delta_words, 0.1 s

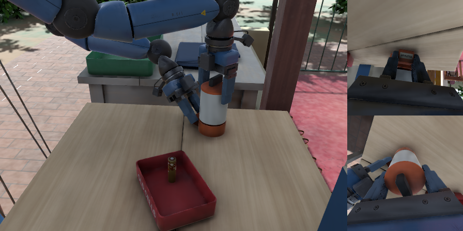R 112 340 698, 0 100 0, 61 0 -79, 75. L 74 435 737, 51 71 -49, 69 0 73, 32. Base. Camera 457, 0 51 86, 100 -1 0

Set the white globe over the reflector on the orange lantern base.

R left 1 down 2 near 1 cw 11 close 9 L right 0 tipaway 0 close 32 B500500500
